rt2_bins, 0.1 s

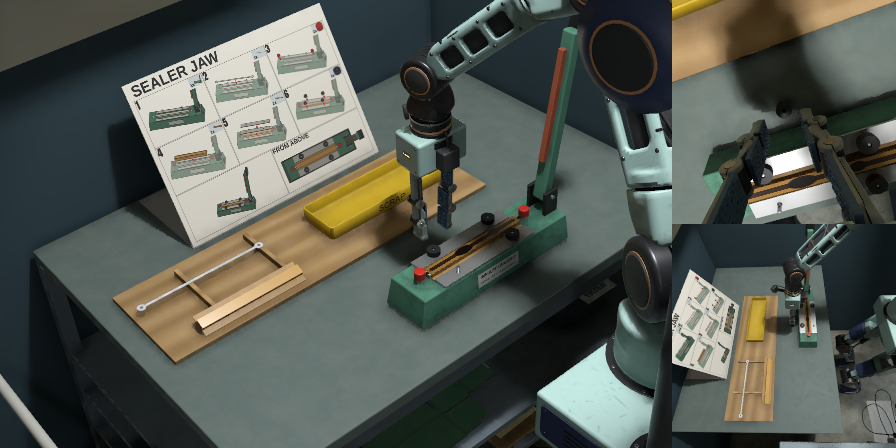R 506 -26 82, 1 0 -100, -6 -100 0, 36. Base. Camera -523 875 1151, 65 -45 -61, -61 -79 -8

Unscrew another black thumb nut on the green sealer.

0 126 130 139 128 128 100 188 128 128 128
